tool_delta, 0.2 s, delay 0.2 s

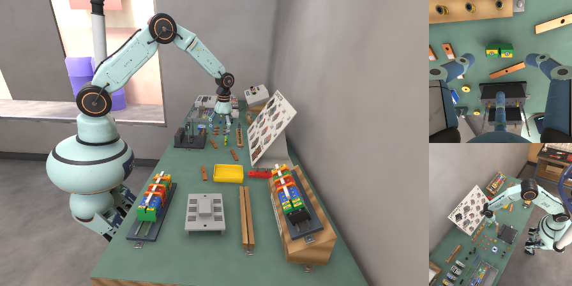R 50 417 1034, 0 100 1, -62 0 -78, 90, tips 0 -53 147, 46 26 147, -46 26 146. Base. Camera 1328, 1 44 90, 100 -1 0

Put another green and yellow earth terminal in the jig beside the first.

R500498539500501499471t500516500i486492500m514492500 B500500500
